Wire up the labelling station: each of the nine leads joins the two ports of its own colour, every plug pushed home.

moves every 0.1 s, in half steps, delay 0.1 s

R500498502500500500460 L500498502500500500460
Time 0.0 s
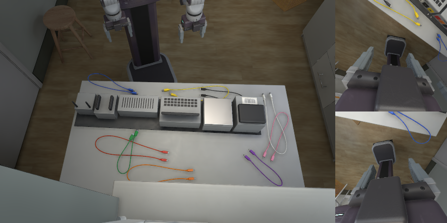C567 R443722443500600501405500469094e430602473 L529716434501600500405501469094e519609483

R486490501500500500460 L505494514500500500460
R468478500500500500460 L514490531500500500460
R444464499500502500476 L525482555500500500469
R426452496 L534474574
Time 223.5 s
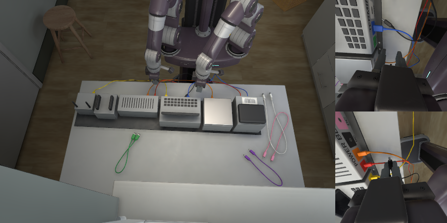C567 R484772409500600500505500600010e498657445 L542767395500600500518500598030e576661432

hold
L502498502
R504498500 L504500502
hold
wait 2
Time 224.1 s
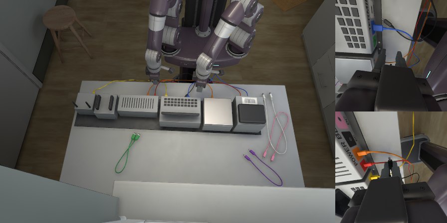C567 R485772409500600500505500600010e498657445 L542767395500600500518500598030e577661432

L498502506502486500483
L496506510504472500500
L497508512504466498500
L497508512504464496500
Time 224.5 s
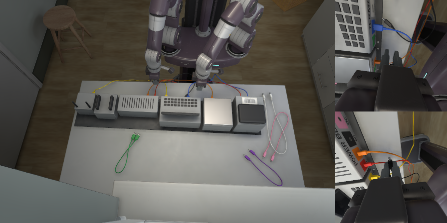C567 R485772409500600500505500600010e498657445 L541768397501600502504498600013e576661431

L497508514504462496500
L497508514504462496500
L497508514504464496500
L495508512504464496500
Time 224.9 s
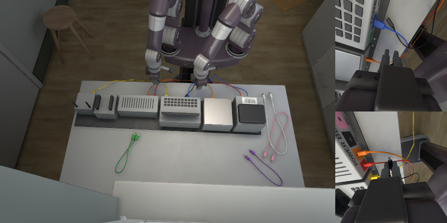C567 R484772409500600500505500600010e498657445 L541770400503600505476496597013e573662430

L495508512504462496500
L495508512504462496500
L497508514502464496500
L497508514502464494500
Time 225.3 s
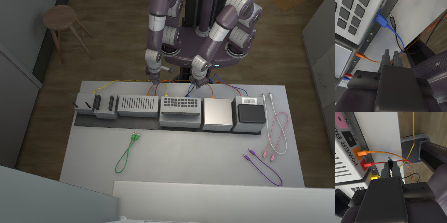C567 R484772409500600500505500600010e498657445 L539772402504600508453495588013e572663429

L497508514504464494500
L497508512504464494500
L497508512502462494500
L495508514502462494500
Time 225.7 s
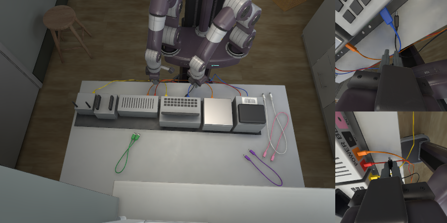C567 R484772409500600500505500600010e498657445 L538774405507599512428497570013e569665428

L495510512502464494500
L496512510502468494500
L498520508502478496500
L498528506
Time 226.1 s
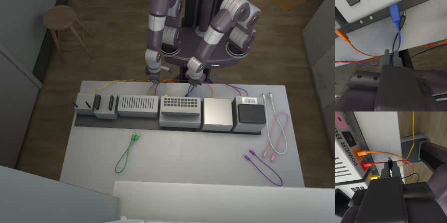C567 R484772409500600500505500600010e498657445 L537777407508599515413500549013e566667427

L498532504500498500500
L500532502
L500532502
L500530500
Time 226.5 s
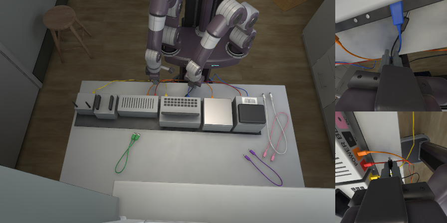C567 R484772409500600500505500600010e498657445 L536783408508598515412500547013e563670425

L500516500
L502504500
L502500502
L502500502500500500487
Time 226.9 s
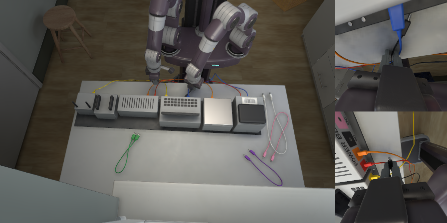C567 R484772408500600500505500600010e498657445 L536787408508598515412500547013e561672423

hold
hold
hold
hold
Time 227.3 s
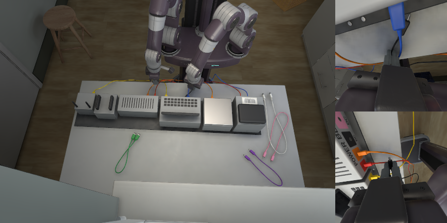C567 R484772409500600500505500600010e498657445 L536787408508598515412500547003e561672423

hold
hold
hold
L512496501500506500500
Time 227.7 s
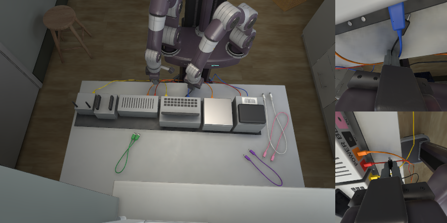C567 R484772409500600500505500600010e498657445 L536787408508598515412500547003e561672423

L522492503500514500500
L530494503500518500500
L536498502502520498500
L538500502502520498500
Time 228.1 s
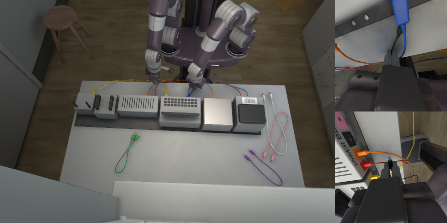C567 R484772409500600500505500600010e498657445 L540786408509598515416500555003e563671424

L538498502502520498500
L536498502500520498500
L536498504502520498500
L534498504502518498500
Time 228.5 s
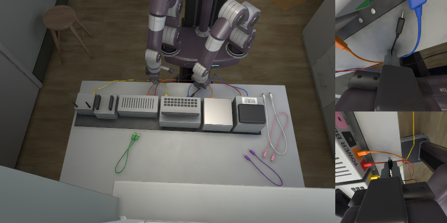C567 R484772409500600500505500600010e498657445 L549786408513598514427500568003e567669424

L528500503502516498511
L516500501
hold
L502498502
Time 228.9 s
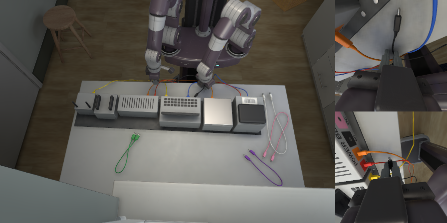C567 R485772409500600500505500600010e498657445 L554786409515598514433500574014e568669424

L502496500500500500522
L500486496498502502500
L494476492494502504500
L479478483489504513500
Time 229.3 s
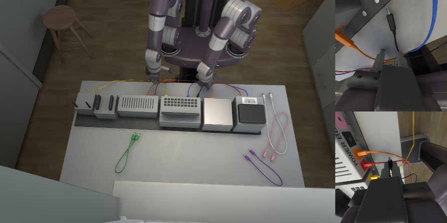C567 R484772408500600500505500600010e498657445 L553784408514598513434500575036e570667426

L467484472485506521500
L460488466481508523500
L460490466479508523500
L467494472483506519500
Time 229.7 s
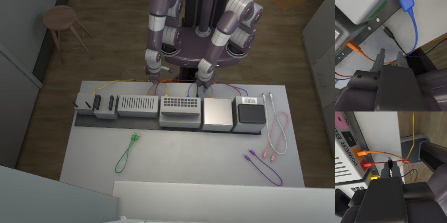C567 R485772409500600500505500600010e498657445 L546781402500600501438500578036e573665428

L477496479489504515500
L487496489492502508500
hold
hold
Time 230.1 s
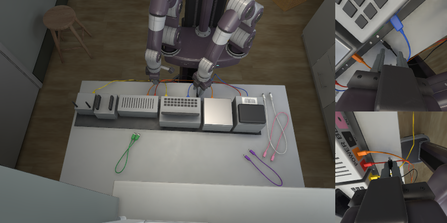C567 R485772408500600500505500600010e498657445 L541780398492599493440500580036e573665429

hold
L502498500502488500500
L502496498504476500500
L500496496502470500500
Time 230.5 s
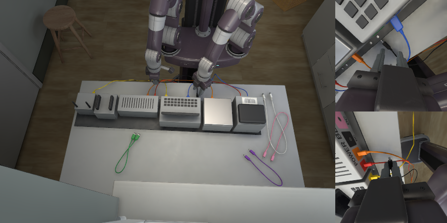C567 R485772409500600500505500600010e498657445 L541780398492599494437500578036e573665429

L500496496502468500500
L500494496502466498500
L500494496502466498500
L500496496502466500500
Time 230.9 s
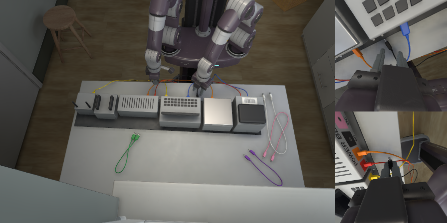C567 R485772409500600500505500600010e498657445 L541779397494600494420499561036e573665429

L500496496502466500500
L500496496502466500500
L500494496502466500500
L502494496502466498500
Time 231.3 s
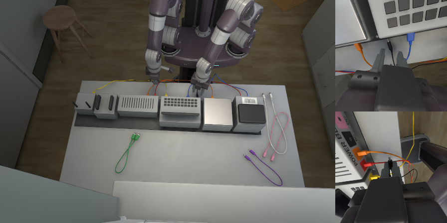C567 R484772409500600500505500600010e498657445 L541779396496600494406499535036e572665428

L502496496502466498500
L500496496500466498500
L500496496500466500500
L500496496500470500500
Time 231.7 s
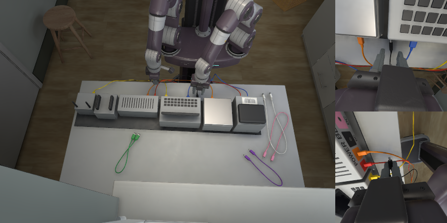C567 R484772409500600500505500600010e498657445 L541778395499600494401500510036e572665428

L500496496500476500500
L502496498500486500500
L502498500
hold
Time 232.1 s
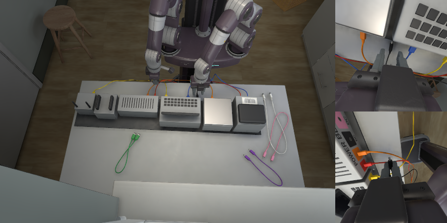C567 R484772409500600500505500600010e498657445 L541777394500600494400500495036e572665428

hold
L502510500496502498489
L502522500492506498500
L502528500492506500500
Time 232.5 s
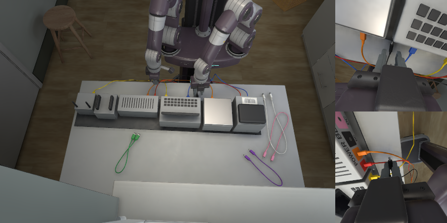C567 R484772409500600500505500600010e498657445 L541780394501600492400500497025e570666427

L502528500
Re500500502 L502528502498500500500e481510485
L500522502
L500512502
